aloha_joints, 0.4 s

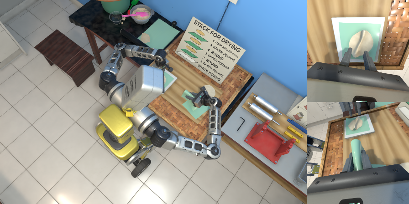R joints 63 57 -65 101 -57 67 -65, 421 -124 116, -11 80 -60, 99 13 0, 23. L joints 67 37 -60 112 -102 107 -28, 403 128 100, 2 -6 -100, -99 12 -2, 35. Torso joints 284. Base. Camera -215 -386 1471, 29 26 -92, 73 -68 4
[1.165, 0.640, -1.046, 1.962, -1.775, 1.871, -0.492, 0.32, 1.092, 0.991, -1.131, 1.765, -0.995, 1.172, -1.139, 0.20, 0.284, 0.000, 0.000, 0.000]

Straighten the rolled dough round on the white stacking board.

[1.200, 0.645, -1.221, 1.947, -1.790, 1.741, -0.504, 0.32, 1.091, 0.991, -1.131, 1.765, -0.994, 1.171, -1.139, 0.20, 0.285, 0.000, 0.000, 0.000]
